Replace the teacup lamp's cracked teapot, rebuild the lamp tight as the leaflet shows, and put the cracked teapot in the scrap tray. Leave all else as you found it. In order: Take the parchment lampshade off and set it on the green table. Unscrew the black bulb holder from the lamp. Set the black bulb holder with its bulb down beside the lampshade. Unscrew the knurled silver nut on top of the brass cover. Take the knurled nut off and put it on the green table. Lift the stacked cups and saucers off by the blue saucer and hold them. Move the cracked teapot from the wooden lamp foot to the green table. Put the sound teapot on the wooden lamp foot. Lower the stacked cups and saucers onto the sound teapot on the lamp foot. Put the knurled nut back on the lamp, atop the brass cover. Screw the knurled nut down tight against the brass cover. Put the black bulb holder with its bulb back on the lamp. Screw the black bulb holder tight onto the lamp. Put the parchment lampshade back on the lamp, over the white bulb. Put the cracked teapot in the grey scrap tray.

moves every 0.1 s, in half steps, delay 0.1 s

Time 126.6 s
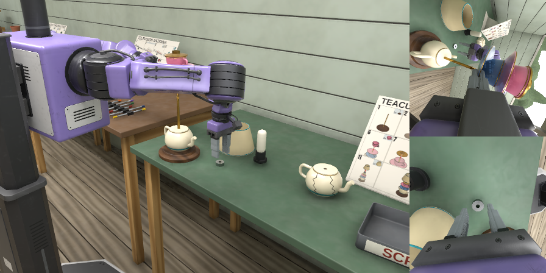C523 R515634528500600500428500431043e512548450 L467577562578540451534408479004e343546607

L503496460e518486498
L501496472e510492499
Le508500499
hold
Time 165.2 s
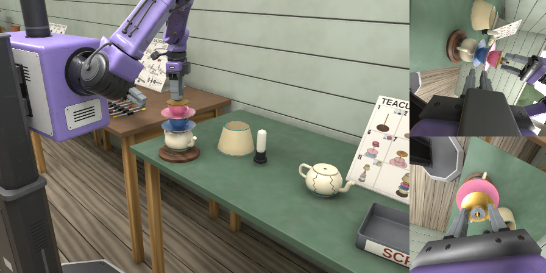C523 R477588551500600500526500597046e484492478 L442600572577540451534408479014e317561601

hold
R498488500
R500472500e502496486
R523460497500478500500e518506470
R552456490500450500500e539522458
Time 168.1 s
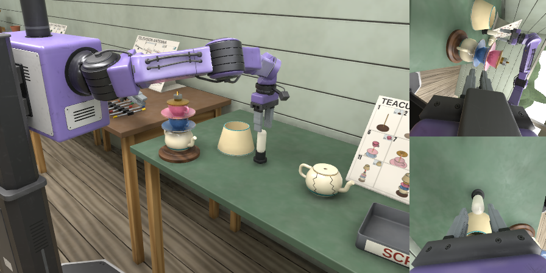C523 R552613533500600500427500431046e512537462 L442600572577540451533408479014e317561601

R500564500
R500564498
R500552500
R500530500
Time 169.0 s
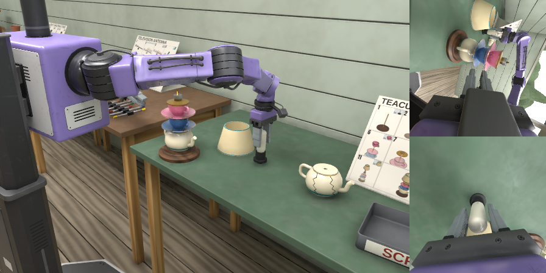C523 R552626533500600500428500431046e512541465 L442600572577540451533408479014e317561601

hold
hold
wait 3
R500492500
R500480500
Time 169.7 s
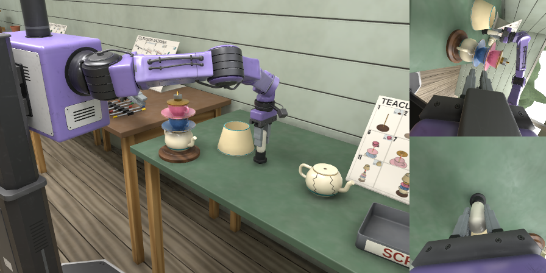C523 R552626533500600500428500431031e512541465 L442600572577540451533408479014e317561601

R500460500
R500436500e500482486
R498418500e498476482
R498410502e498476484
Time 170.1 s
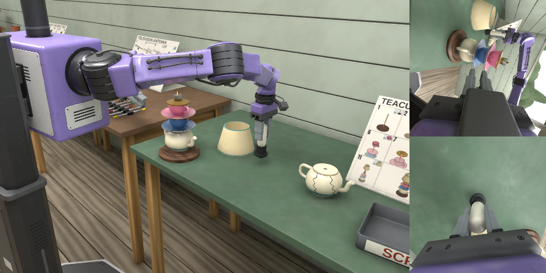C523 R552616533500600500428500431031e512538462 L442600572577540451533408479014e317561601

R500420500e497476490
R500438500
R500462500
hold
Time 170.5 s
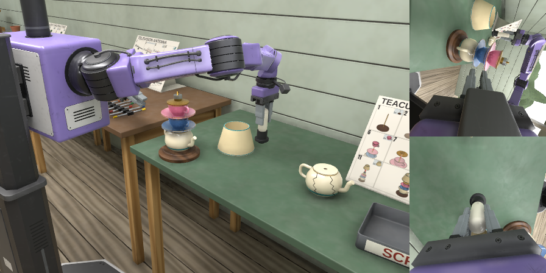C523 R552604533500600500428500431031e511534461 L442600572577540451533408479014e317561601

R500494500
hold
hold
R488488503500484500500
R471476507500464500500
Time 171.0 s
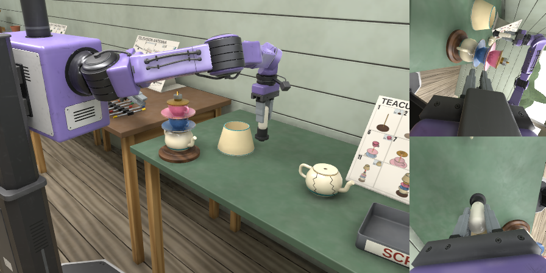C523 R552603533500600500428500431031e511534461 L442600572577540451533408479014e317561601

R448454514500432500500
R431440518500408500500
R419428523500392500500e497486488
R413424524500384502500e497488490
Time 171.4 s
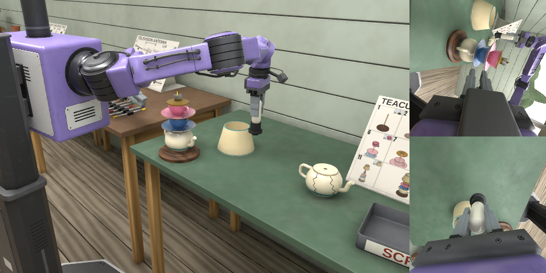C523 R543595535501600500464500407031e511531458 L442600572577540451533408479014e317561601

R411424524500380502500e496486496
R411426524500378502500e496484502
R409430521500378500500e497486508
R409434523500380500500e496486514
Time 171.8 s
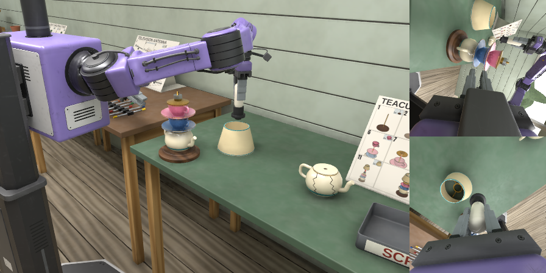C523 R525580540500600501546500411031e510529457 L442600572577540451534408479014e317561601

R409440521500380500500e498490518
R409446521498380502500
R409452520498378502500
R409458520500378500500
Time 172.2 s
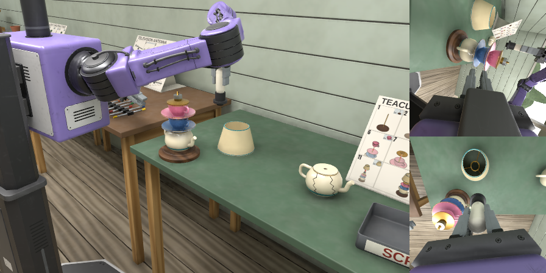C523 R510571544500600500591500458031e510527461 L442600572577540451533408479014e317561601

R409460520500380500500
R409462520500380500500e496496538
R409462520500380502500e495498544
R411464520500382502500e495502546
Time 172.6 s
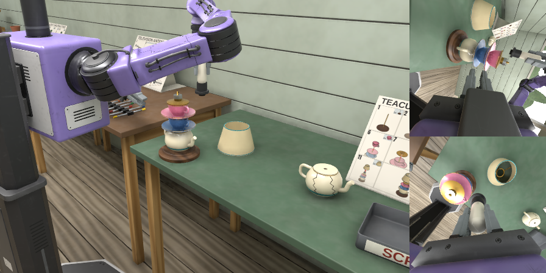C523 R494564547501600500595499532031e509525467 L442600572577540451533408479014e317561601

R413466518500386500500e492500549
R422472515500396500500e492504547
R442492511500424500500e498518538
R467512506500456502500e503532527
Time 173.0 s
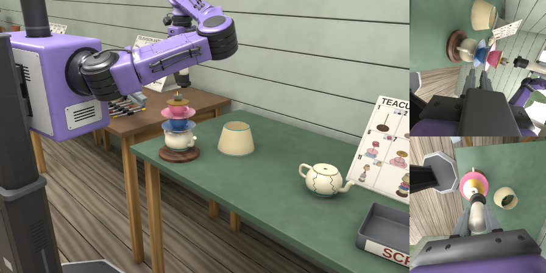C523 R479558551500600501552499585031e508526476 L442600572577540451533408479014e317561601

R488518503
hold
hold
R500498500500500498500
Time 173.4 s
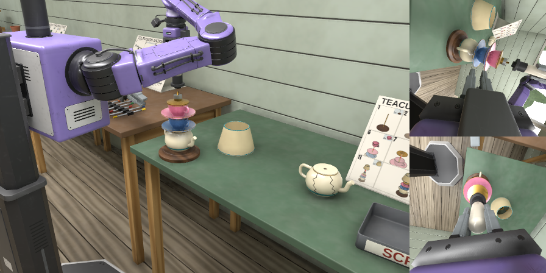C523 R476561551499600500541500591031e508530477 L442600572577540451534408479014e317561601

R500498500
hold
hold
R500510498
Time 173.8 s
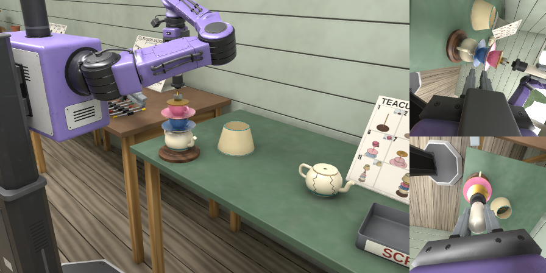C523 R476561551500600500541499591031e508530477 L442600572577540451533408479014e317561601

R500518498
R500522498498500502500
R500518498498508502500
R498512500500550500500
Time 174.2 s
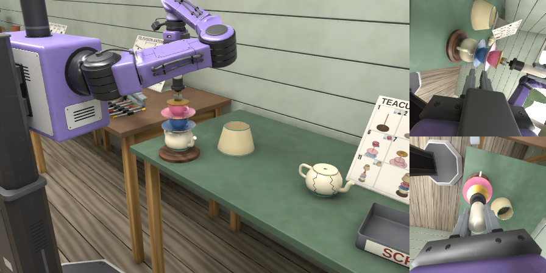C523 R476564551500600500542501591031e509531477 L442600572577540451534408479014e317561601

R498506500500596500500e497476488
R500504498500630500500
R500504498500642500500
R500504498500644500500e490458485
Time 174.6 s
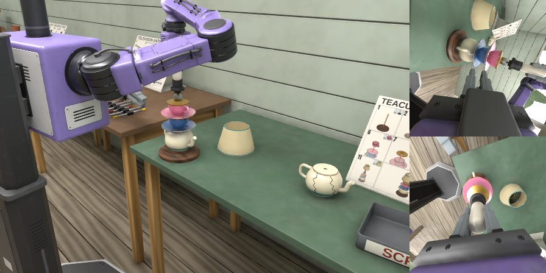C523 R476564551500600500594500533031e508525475 L442600572577540451533408479014e317561601

R500504498498644500500
R500504498498644500500
R498504498498644500500e483454488
R498504498498644500500
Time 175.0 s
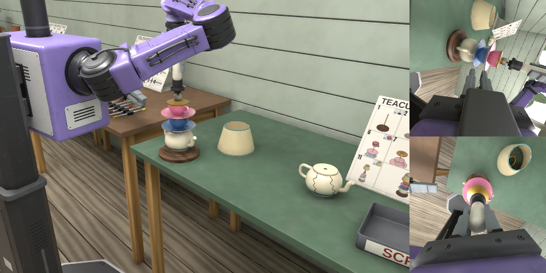C523 R477564551500600501590500457031e505517472 L442600572577540451533408479014e317561601

R498504498498644500500
R498504498498644500500e477454491
R496504498498644500500
R496504498498644502500
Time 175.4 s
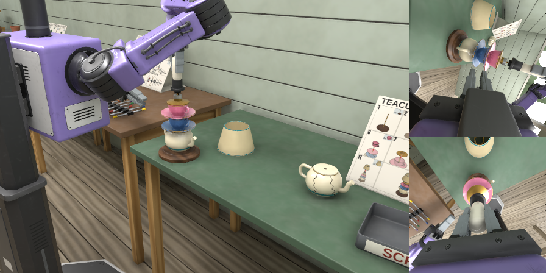C523 R477564551500600500523500403031e501509471 L442600572577540451533408479014e317561601

R496504498500644502500e466452494
R496504500500644500500
R496504500498644500500e460452497
R498504500498644500500
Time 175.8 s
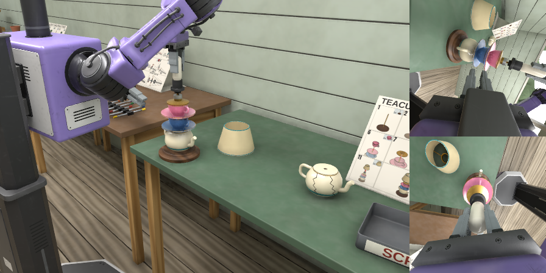C523 R477564551500600500430500429031e494500469 L442600572577540451533408479014e317561601

R498504500498644500500
R498504500498646500500e445450504
R498504500498646500500
R498504500498644500500
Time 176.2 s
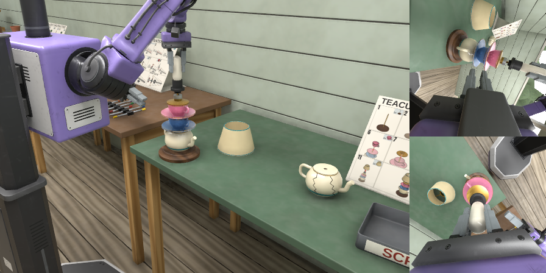C523 R477565551500600500400500499031e485491469 L442600572577540451533408479014e317561601

R498504500498644500500e430452512
R498504500498644500500
R500504500498644500500
R500504500498644500500e417466520
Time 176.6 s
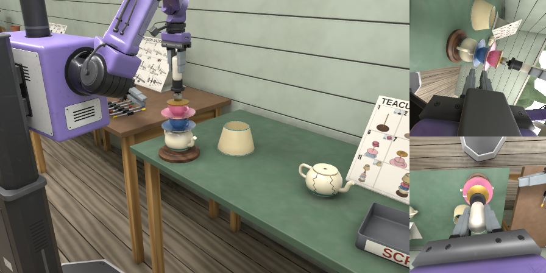C523 R476565551500600500446500584031e472482472 L442600572577540451533408479014e317561601

R500504500498644500500
R500504500500644500500
R500504500500646498500e414482528
R500504498498646498500
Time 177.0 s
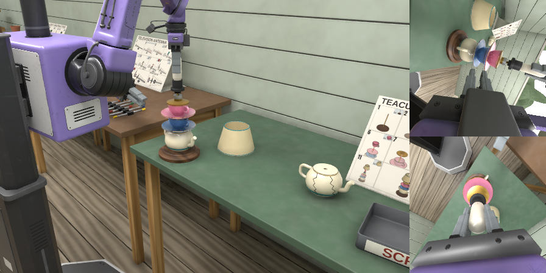C523 R476565551499600501521500598031e457478476 L442600572577540451533408479014e317561601

R500504498498636498500
R500504498498594500500e449498522
hold
R500504498498514500500
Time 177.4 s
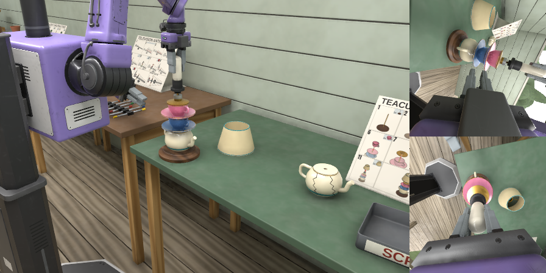C523 R476565551499600501575500566031e447477479 L442600572577539451533408479014e317561601

hold
hold
R500504498498500500511
hold
hold
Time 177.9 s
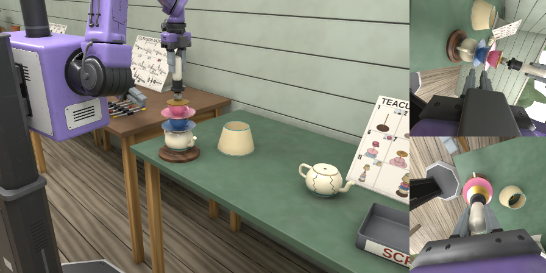C523 R476565551499600501576500565031e447477479 L442600572577540451533408479014e317561601

hold
hold
hold
R498500500500492500500
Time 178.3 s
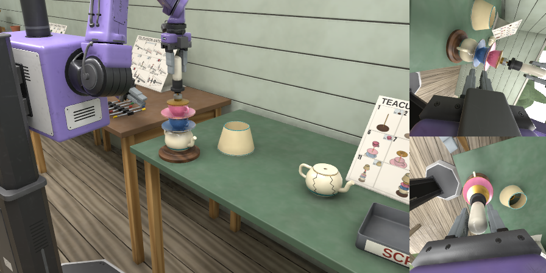C523 R476565551499600500576500565042e447477480 L442600572577540451533408479014e317561601

R498500500500450500500
R500500498500404500500
R502500498500370500500e578508471
R502500498500360500500
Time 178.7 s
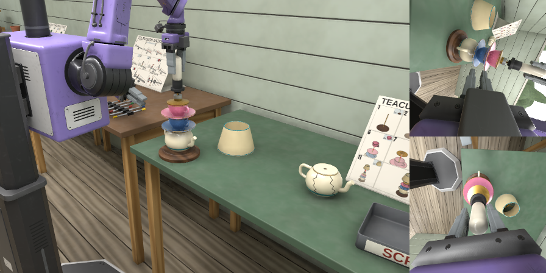C523 R476565551500600500537500593042e454478477 L442600572578539451533408479014e317561601

R500500500500358500500
R500500502500358500500e585526476
R500500502500356500500 L500500500
R500500500500358502500
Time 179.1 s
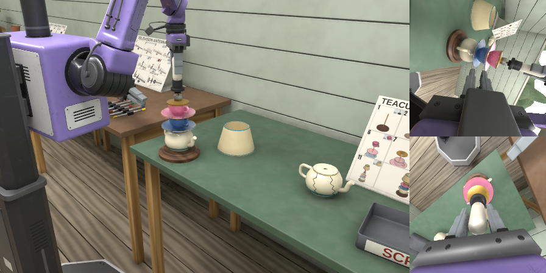C523 R476565551500600500450500587042e470482472 L442600572578540451533408479014e317561601

R500500500500358502500e581542483
R500500500500358500500
R500500500502358500500
R500500500500358500500e565550494
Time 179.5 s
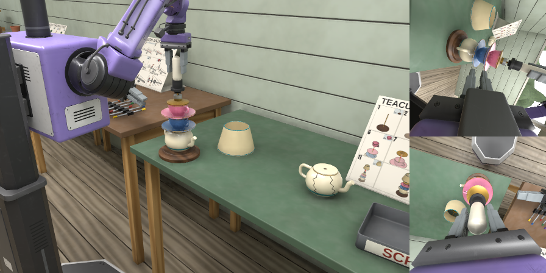C523 R476565551500600500401500515042e483490470 L442600572577540451534408479014e317561601

R500500500500358500500
R500500500500358500500
R500500500500358502500e550554502
R500500500500358502500
